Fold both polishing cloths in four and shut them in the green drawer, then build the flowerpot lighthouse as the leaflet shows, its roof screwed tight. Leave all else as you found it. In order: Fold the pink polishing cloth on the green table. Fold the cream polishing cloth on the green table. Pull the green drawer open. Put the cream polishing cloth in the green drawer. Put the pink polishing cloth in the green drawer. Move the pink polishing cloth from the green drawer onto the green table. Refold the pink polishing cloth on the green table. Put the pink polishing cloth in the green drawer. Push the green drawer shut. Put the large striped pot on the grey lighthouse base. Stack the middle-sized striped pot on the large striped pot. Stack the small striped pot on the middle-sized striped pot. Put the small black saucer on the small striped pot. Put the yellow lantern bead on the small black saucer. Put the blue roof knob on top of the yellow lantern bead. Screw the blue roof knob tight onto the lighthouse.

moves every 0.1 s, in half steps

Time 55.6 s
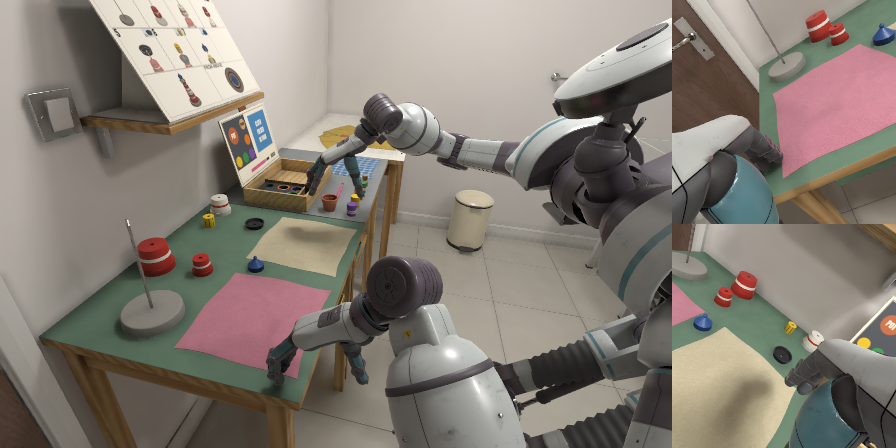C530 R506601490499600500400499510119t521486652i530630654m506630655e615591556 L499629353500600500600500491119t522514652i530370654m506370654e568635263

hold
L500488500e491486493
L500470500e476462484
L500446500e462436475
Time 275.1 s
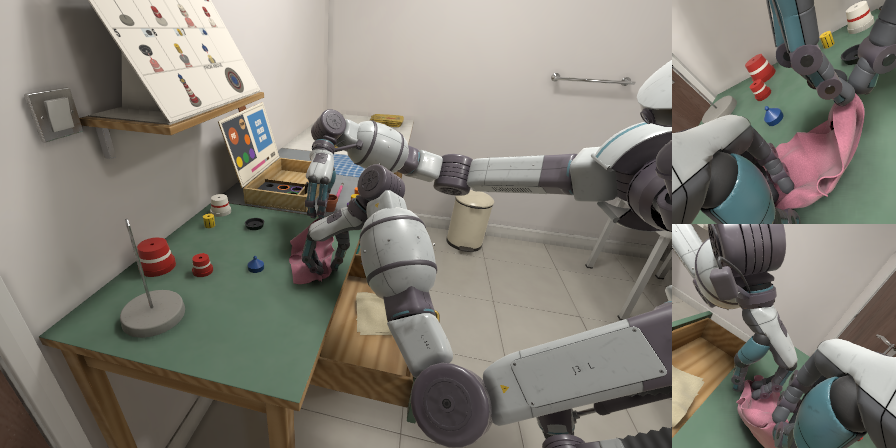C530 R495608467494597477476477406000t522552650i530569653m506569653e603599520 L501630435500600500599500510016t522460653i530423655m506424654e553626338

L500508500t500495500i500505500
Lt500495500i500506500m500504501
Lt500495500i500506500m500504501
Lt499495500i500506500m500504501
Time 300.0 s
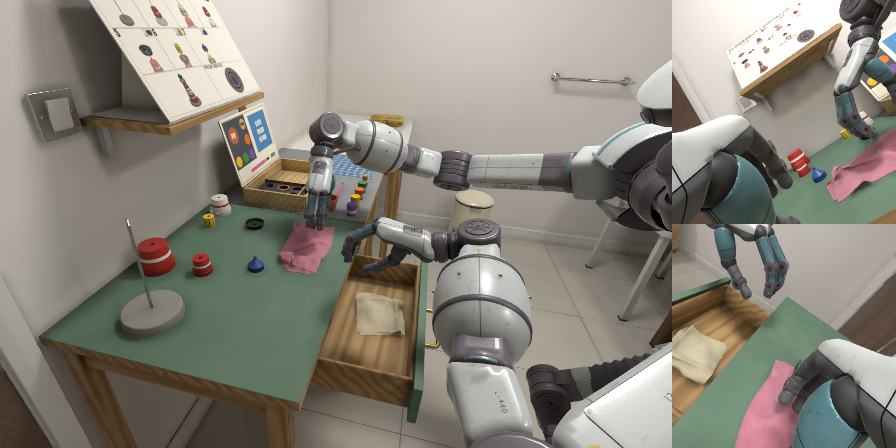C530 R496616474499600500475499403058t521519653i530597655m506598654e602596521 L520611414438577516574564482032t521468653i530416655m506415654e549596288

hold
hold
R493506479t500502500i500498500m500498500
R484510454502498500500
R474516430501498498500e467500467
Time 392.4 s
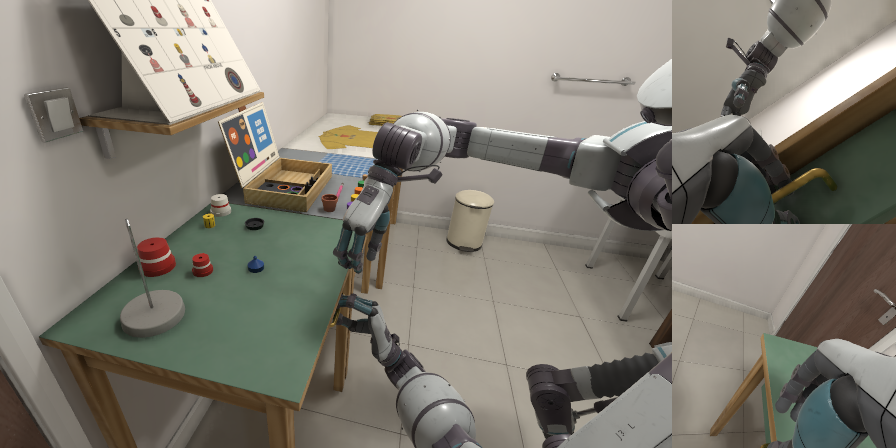C530 R520605409500600500431500428034t521531653i530585655m506585654e598570523 L507656423404484524485599504019t520464654i530425655m506424654e578650306

Lt501500500
L496500501500498502500t501499500
R497500503498504500500t500497500i500503499m500502500 L498498499t501502500i500496500m500497500
R488500509496512501500t500494500i500506499m500506500 L501496496t502503499i500495500m500495500
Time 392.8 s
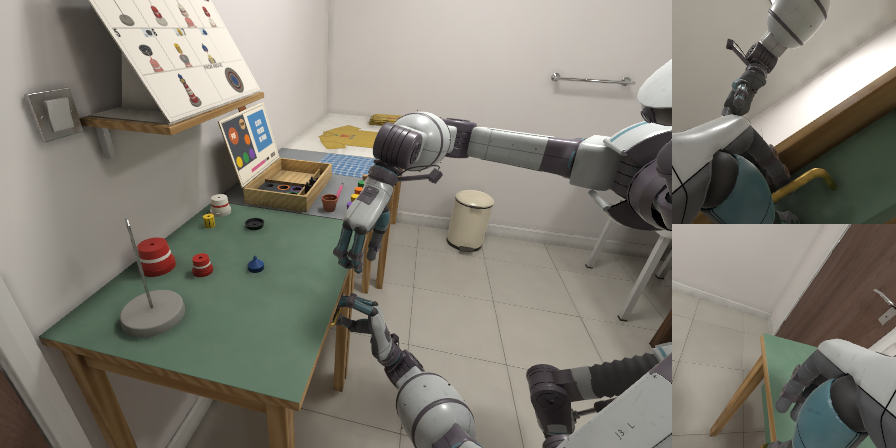C530 R520605409499600500430499429035t521530653i530585655m506586654e598570524 L507656422404484524484599504020t520465654i530424655m506423654e578650307

R479500516494520501500t500491500i500509500m500509500 L509496494500500502500
R472500520492528502500t500489500i500511500m500511500 L521498493t501501499
R469500522490534501500t500488500i500511500m500511500 L531500492i500498500m500498500
R467500523488536501500t500488500i500512500m500511500 L539500492t500501500i500497500m500497500
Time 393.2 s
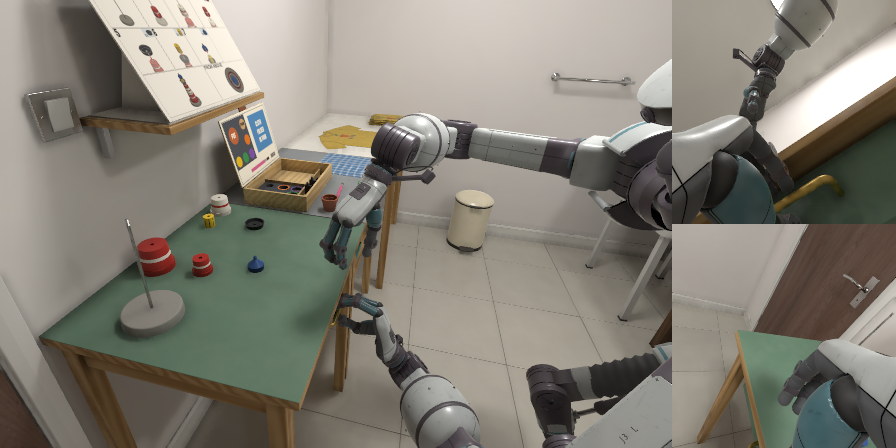C530 R514605413498600494417495444058t521519653i530597654m506598654e600571525 L511655421404483524484599504027t522467653i530420655m506419654e579651304

R467500523488536503500t500488500i500511500m500511500 L544496485501502498500i500496500m500497500
R467502525489536505500t500488500i500512500m500511500e508506508 L548484469504506491500t500505500i500494500m500494500e514492449
R467500525489536505500t500490500i500510500m500510500 L540472455506508482500t500508500i500492500m500492500e511480429
R467500523490536502500 L516458448508512473500t500511500i500490500m500490500
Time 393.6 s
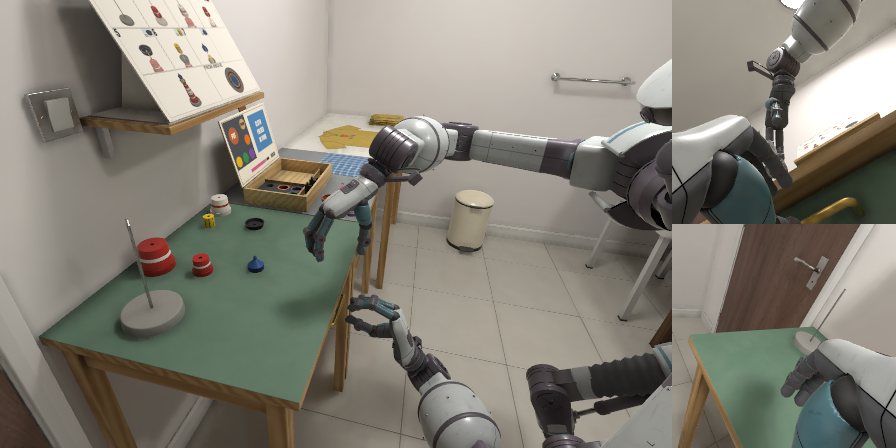C530 R507605418494599486406490469086t521505653i530612654m506611654e602573527 L520653415404490527491599507037t522471653i530413655m506413654e582649294

R467500523490536502500 L493452448510516468500t500511500i500489500m500489500
R467502523490536502500 L480450447510516468500t500512500i500488500m500489500
R467502523488536503500 L478452448511516468500t500512500i500488500m500489500
R467500523488534503500 L476452448510516468500t500512500i500488500m500489500e497438422
